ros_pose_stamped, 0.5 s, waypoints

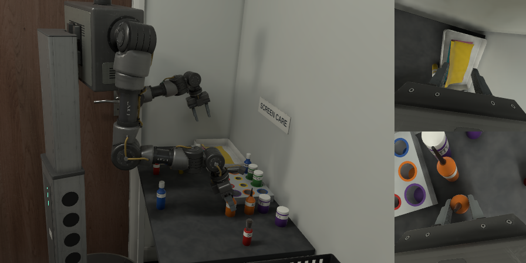R 409 -405 46, 38 -17 -91, -39 -92 1, 37. L 621 154 199, 33 -10 -94, 89 -29 35, 55. Base. Camera -414 -1382 797, 51 78 -34, 85 -52 7
right_pose: {position: {x: 0.4085, y: -0.4053, z: 0.0462}, orientation: {x: 0.957, y: -0.194, z: 0.210, w: 0.045}}
right_gripper: {position: 0.0368}
left_pose: {position: {x: 0.6206, y: 0.1537, z: 0.1990}, orientation: {x: 0.795, y: 0.581, z: 0.106, w: 0.141}}
left_gripper: {position: 0.0551}
base: {forward: 0.0000, left: 0.0000, turn_left: 0.000}

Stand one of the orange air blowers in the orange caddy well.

right_pose: {position: {x: 0.4087, y: -0.4055, z: 0.0746}, orientation: {x: 0.958, y: -0.193, z: 0.209, w: 0.045}}
right_gripper: {position: 0.0324}
left_pose: {position: {x: 0.6207, y: 0.1536, z: 0.1990}, orientation: {x: 0.795, y: 0.581, z: 0.105, w: 0.141}}
